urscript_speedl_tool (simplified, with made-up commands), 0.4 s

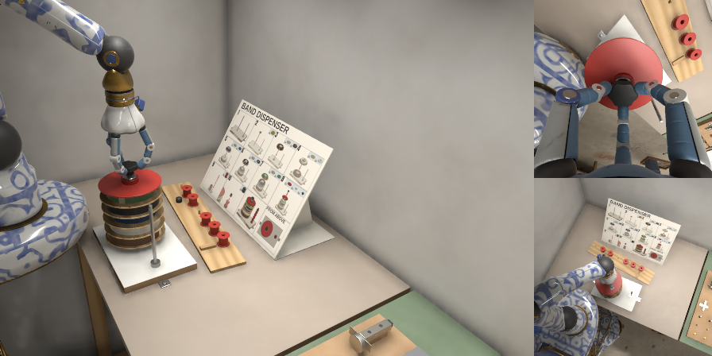R -303 459 933, -1 100 1, 77 1 -64, 35, tips 0 -27 146, 23 14 146, -20 12 145. Base. Camera 676, 2 46 89, 100 -4 0

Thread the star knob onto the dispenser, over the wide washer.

speedl(in_tool([0.001, -0.001, 0.001, -0.02, 0.02, 2.06]), a=5)
rq_move(218)
set_thumb([0.000, 0.000, 0.000])
set_index([0.003, 0.000, 0.001])
set_middle([-0.001, 0.002, 0.003])
set_base([0.000, 0.000, 0.000])
